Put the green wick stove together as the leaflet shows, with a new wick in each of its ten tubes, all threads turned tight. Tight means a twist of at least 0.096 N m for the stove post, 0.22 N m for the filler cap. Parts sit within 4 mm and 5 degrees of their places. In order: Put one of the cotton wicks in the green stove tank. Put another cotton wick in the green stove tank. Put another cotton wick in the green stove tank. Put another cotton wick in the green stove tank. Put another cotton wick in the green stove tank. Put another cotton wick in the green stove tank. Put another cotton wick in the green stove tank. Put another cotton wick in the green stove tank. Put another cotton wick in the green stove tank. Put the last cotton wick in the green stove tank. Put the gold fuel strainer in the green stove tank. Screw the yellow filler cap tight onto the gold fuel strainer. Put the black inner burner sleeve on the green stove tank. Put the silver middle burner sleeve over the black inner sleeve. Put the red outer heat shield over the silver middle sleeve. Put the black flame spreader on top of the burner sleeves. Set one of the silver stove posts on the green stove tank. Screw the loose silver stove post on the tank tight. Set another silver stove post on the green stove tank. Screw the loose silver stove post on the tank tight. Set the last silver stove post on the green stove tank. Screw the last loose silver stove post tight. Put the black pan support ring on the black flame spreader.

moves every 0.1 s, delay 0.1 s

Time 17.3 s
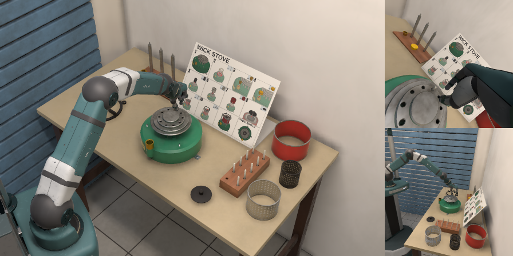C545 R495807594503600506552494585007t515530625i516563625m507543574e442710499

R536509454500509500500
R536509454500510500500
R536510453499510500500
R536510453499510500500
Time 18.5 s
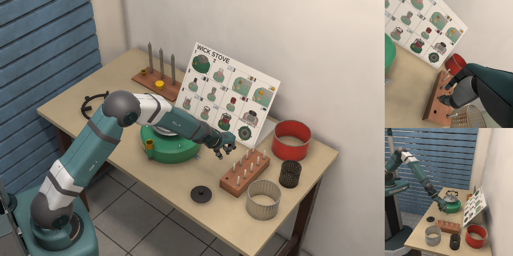C545 R539820536505600504584494554007t515530625i516563625m507543574e461709480

R525507468499506500500
R517504478499504499500
R508502488
R503501495500501500500
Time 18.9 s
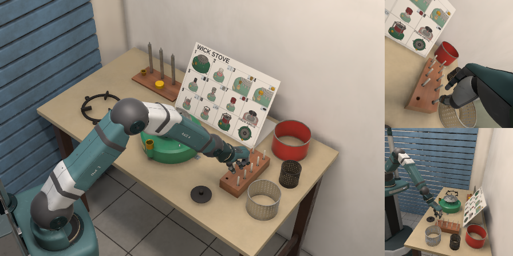C545 R546822526505600503587494549007t515530625i516563625m507543574e464710476

R501500498
hold
hold
hold
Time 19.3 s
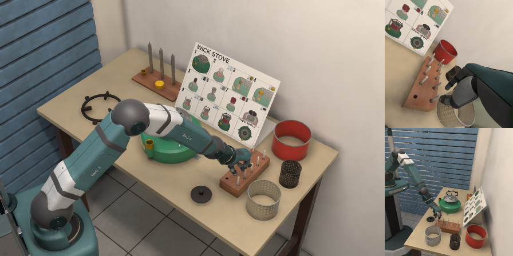C545 R546822526505600503587494548007t515530625i516563625m507543574e464710476

R500506500
R500512500
R500516500
R500515500
R499513500
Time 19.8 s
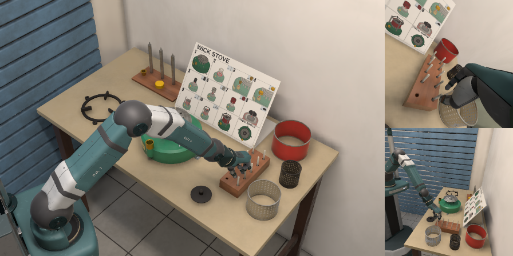C545 R546827526505600503587494548007t515530625i516563625m507543574e467713477

R500510500
R500506500
hold
hold
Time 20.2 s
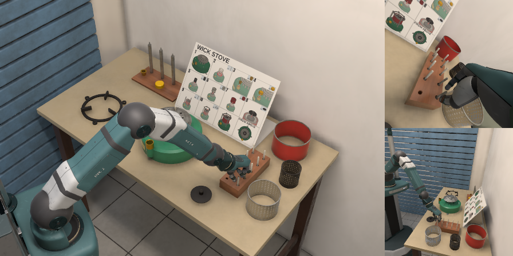C545 R546830526505600503587494548007t515530625i516563625m507543574e468715478

Rt500506500i500495500
R500500500
Ri500495500
Rt500505500i501494500
Rt500505500i501494500
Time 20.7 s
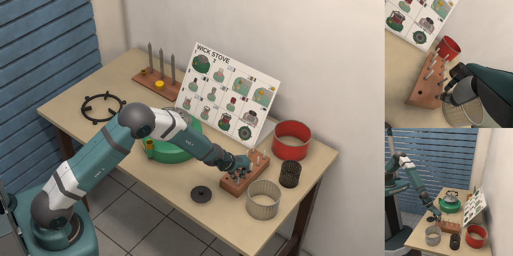C545 R546830526505600503587494548000t515536625i516558626m507543574e468715478

Rt500505500i501494500
Rt500503499i500496499
Rt501507497i501493497m500500498
R500499500t501508497i501492496m500500497
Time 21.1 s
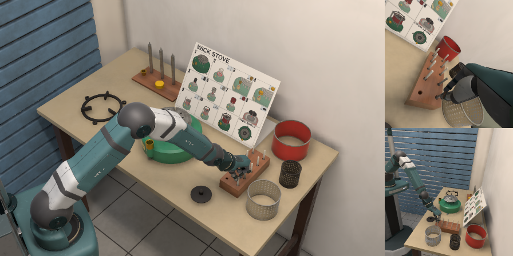C545 R546830526505600503587494548000t515537625i516555626m507543574e468715478

R500492500i501495497m500500497
R500482500m500500497
R500472500m500500497
R499467501
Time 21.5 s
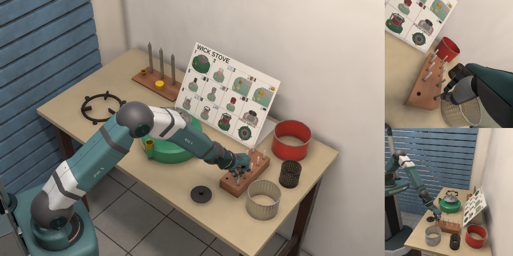C545 R546825526505600503587494548000t515538625i516555625m507543570e465711476

R493468509500498500500m500500497
R486472519500496500500
R478475530500493500500m500500497
R472477539500491500500
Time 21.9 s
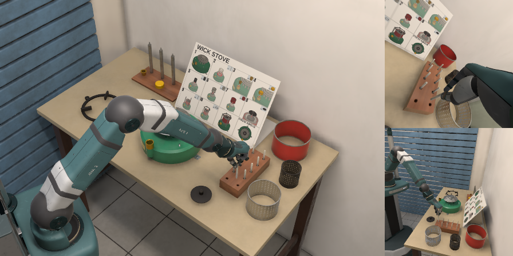C545 R542813531505600503585494552000t515538625i516555625m507543567e458705476

R468480543500490500500m500500497
R467482545500490500500
R467483546500490501500
R466484546500490501500m500501499
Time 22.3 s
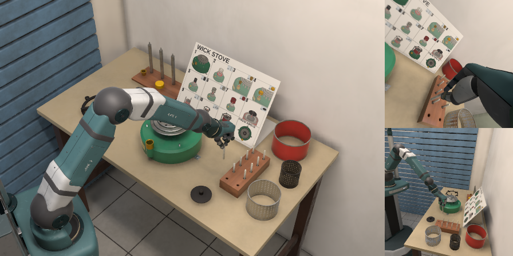C545 R530805548505600504577493563000t515538625i516555625m507543564e451702481

R465486546500490500500
R466485546501490500500
R466485546501491500500
R466485546500491501500
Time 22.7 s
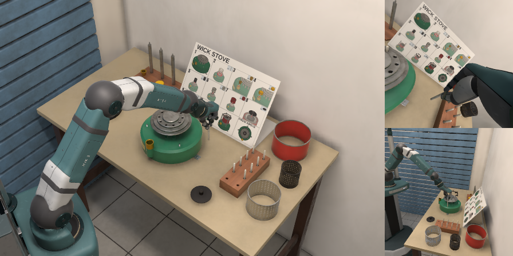C545 R517798566505600504568494573000t515538625i516555625m507544564e445702486

R466486546500491501500
R466486546500491500500
R466487545501491500500
R468489542501492500500
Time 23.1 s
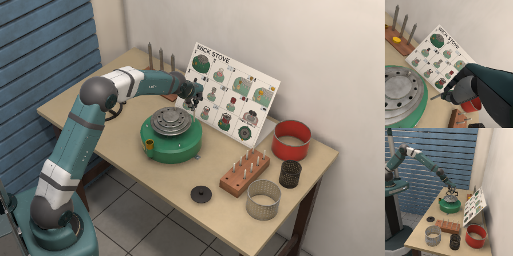C545 R503792585504600504557494582000t515538625i516555625m507544564e441704493

R474497533500494500500
R482505523500496500500
R490511513501498500500
R495514505
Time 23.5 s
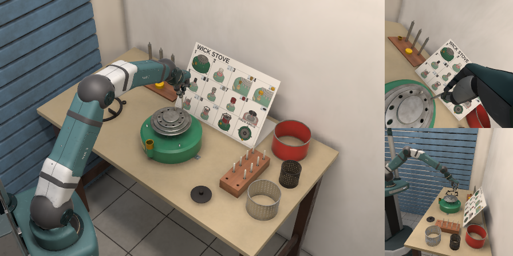C545 R494792597503600505551494586000t515538625i516555625m507544564e440708498

R498510501
hold
R500500500
hold
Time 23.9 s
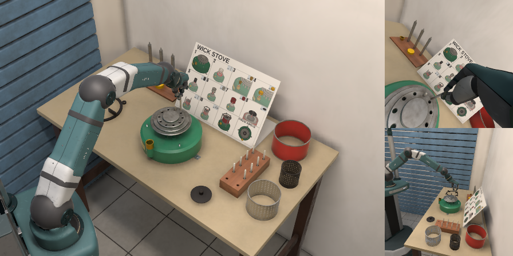C545 R493795598503600506551494586000t515538625i516555625m507544564e440708499

hold
R500502497
R500505494
R500508495
R500511498
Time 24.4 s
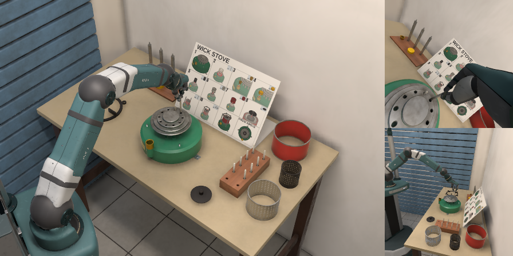C545 R493798596503600506551493586000t515538625i516555625m507544564e440708499

R500515501
R500519502
R500523502
R501526502
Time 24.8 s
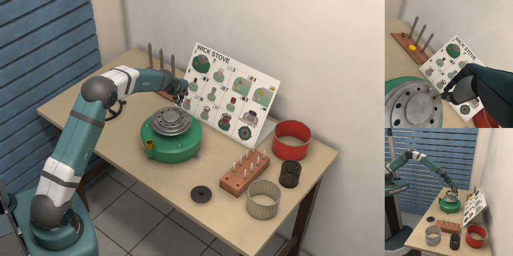C545 R493806597503600505551494586000t515538625i516555625m507544564e441711501

R501524502
R501519502t502506498i501495498
R500510501t500502499i500498499
Rt500499500i500501500
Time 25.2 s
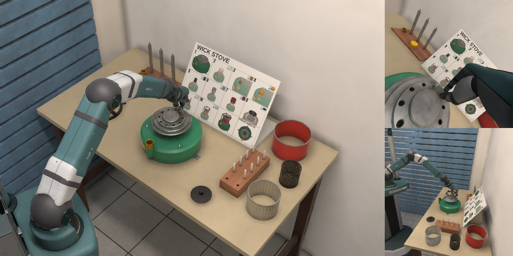C545 R494813598503600506551494586000t515538624i516556625m507544564e443715504

Rt500496500i500503500
R500500500t500495500i500505500
Rt500493500i499507500m500500502
Rt500493500i499505500m500499507
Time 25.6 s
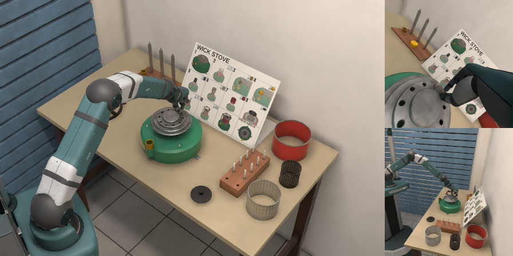C545 R494813598503600506551493586002t515535624i516561625m507544564e443715504

Rt500493500i499502500
R500499499t501493501m500500503
R500491499t501493501m499500502
R500483498m499500502
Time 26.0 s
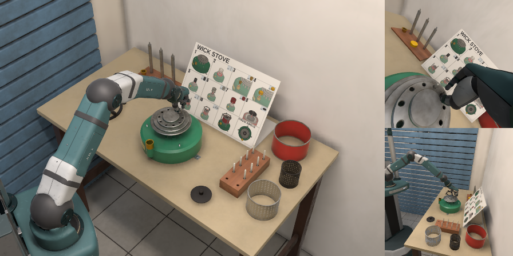C545 R494810598503600506551494586010t515528624i515563625m506543570e443715503

R504480495500501500500t500500501
R510484488500502500500t500503500m500500502
R521493478500505500500t500504500m500500502
R530503468500507500500m500500502
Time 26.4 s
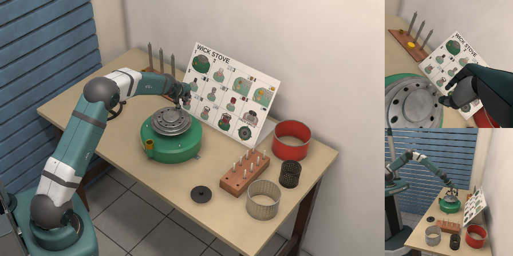C545 R498805593504600506554493584008t516529625i515563625m506543572e443711499

R536510461500508500500m500500502
R538513458499509500500
R539514456499510500500
R539514457500510500500
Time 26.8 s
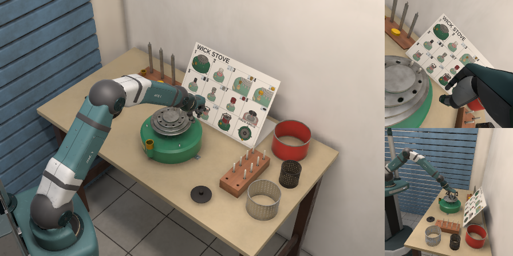C545 R514811574504600505565494576007t516531625i515563625m506543574e449709494

R539514456500510500500
R539514456500510500500
R540514456500510500500
R539515457499509500500
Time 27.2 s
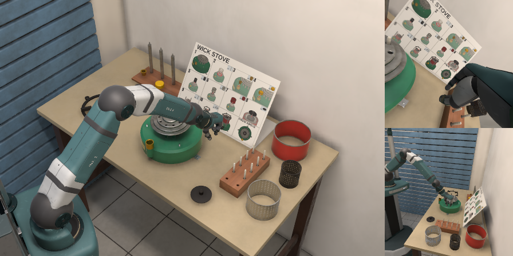C545 R530817557504600504575494565007t516531625i515563625m506543574e456710488

R537514459499509500500
R534512462500508499500
R527509470500506499500
R518506479500504500500
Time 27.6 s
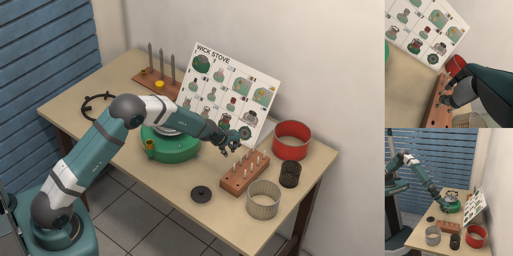C545 R542821543505600503582494557007t516531625i515563625m506543574e463713484

R510502489500502500500
hold
hold
R500500499500500500500
